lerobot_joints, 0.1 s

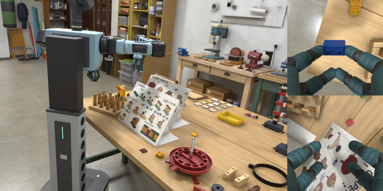R joints 89 89 -84 129 93 -94 45, 357 -339 1100, 0 0 -100, 100 -10 0, 39, tips 18 -28 131, 19 28 131, -19 27 131, -19 -27 131. L joints 63 24 -81 97 65 -91 140, 430 41 951, 0 0 -100, -37 -93 0, 25, tips 19 19 129, 19 -22 131, -19 -4 125, -19 6 125. Torso joints 808. Base. Camera -1367 -683 1501, 93 15 -33, 19 -98 7
{"right_j1.pos": 88.8, "right_j2.pos": 89.1, "right_j3.pos": -83.5, "right_j4.pos": 128.8, "right_j5.pos": 93.0, "right_j6.pos": -94.0, "right_j7.pos": 45.4, "right_grip.pos": 35, "right_thumb_x.pos": 18.4, "right_thumb_y.pos": -27.9, "right_thumb_z.pos": 130.8, "right_index_x.pos": 18.6, "right_index_y.pos": 27.6, "right_index_z.pos": 130.8, "right_middle_x.pos": -18.6, "right_middle_y.pos": 27.2, "right_middle_z.pos": 130.6, "right_ring_x.pos": -18.6, "right_ring_y.pos": -27.5, "right_ring_z.pos": 131.3, "left_j1.pos": 62.8, "left_j2.pos": 23.9, "left_j3.pos": -80.7, "left_j4.pos": 97.2, "left_j5.pos": 65.2, "left_j6.pos": -90.5, "left_j7.pos": 139.6, "left_grip.pos": 22, "left_thumb_x.pos": 19.1, "left_thumb_y.pos": 19.0, "left_thumb_z.pos": 129.4, "left_index_x.pos": 18.6, "left_index_y.pos": -21.7, "left_index_z.pos": 130.8, "left_middle_x.pos": -18.6, "left_middle_y.pos": -4.3, "left_middle_z.pos": 125.3, "left_ring_x.pos": -18.6, "left_ring_y.pos": 5.6, "left_ring_z.pos": 125.4, "t1.pos": 807.7, "forward.pos": 0.0, "left.pos": 0.0, "turn_left.pos": 0.0}

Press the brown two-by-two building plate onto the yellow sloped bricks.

{"right_j1.pos": 88.8, "right_j2.pos": 89.9, "right_j3.pos": -83.5, "right_j4.pos": 129.1, "right_j5.pos": 93.1, "right_j6.pos": -93.8, "right_j7.pos": 45.0, "right_grip.pos": 35, "right_thumb_x.pos": 18.3, "right_thumb_y.pos": -28.0, "right_thumb_z.pos": 130.3, "right_index_x.pos": 18.6, "right_index_y.pos": 27.4, "right_index_z.pos": 130.8, "right_middle_x.pos": -18.6, "right_middle_y.pos": 26.9, "right_middle_z.pos": 130.7, "right_ring_x.pos": -18.6, "right_ring_y.pos": -27.8, "right_ring_z.pos": 131.3, "left_j1.pos": 62.8, "left_j2.pos": 23.7, "left_j3.pos": -80.8, "left_j4.pos": 97.5, "left_j5.pos": 65.1, "left_j6.pos": -90.7, "left_j7.pos": 140.0, "left_grip.pos": 9, "left_thumb_x.pos": 19.0, "left_thumb_y.pos": -7.1, "left_thumb_z.pos": 117.4, "left_index_x.pos": 18.6, "left_index_y.pos": 21.2, "left_index_z.pos": 104.7, "left_middle_x.pos": -18.6, "left_middle_y.pos": 19.2, "left_middle_z.pos": 109.0, "left_ring_x.pos": -18.6, "left_ring_y.pos": -18.3, "left_ring_z.pos": 109.2, "t1.pos": 807.7, "forward.pos": -4.2, "left.pos": -3.7, "turn_left.pos": -1.5}
